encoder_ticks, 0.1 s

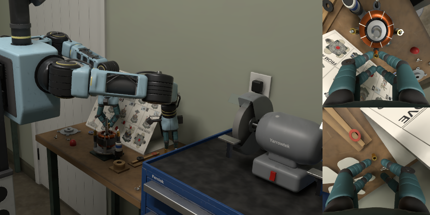R joints 85 42 -106 85 82 -59 -5, 560 -203 46, 19 8 -98, 60 78 18, 19, tips 19 -18 131, 19 18 131, -19 18 131, -19 -18 131. L joints 92 18 -103 103 89 -77 40, 400 0 113, 1 -1 -100, -72 70 -1, 6, tips 19 10 131, 19 -12 131, -19 -6 129, -19 7 129. Torso joints 728. Base. Camera -509 -1252 705, 66 68 -32, 73 -68 3
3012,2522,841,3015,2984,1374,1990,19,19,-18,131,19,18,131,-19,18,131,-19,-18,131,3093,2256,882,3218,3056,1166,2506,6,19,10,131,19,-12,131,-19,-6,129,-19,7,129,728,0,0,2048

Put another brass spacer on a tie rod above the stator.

3014,2524,841,3018,2984,1373,1990,20,19,-18,131,19,18,131,-19,18,131,-19,-18,131,3085,2250,865,3213,3045,1185,2508,0,19,3,128,19,0,127,-19,-3,127,-19,3,127,726,0,0,2048
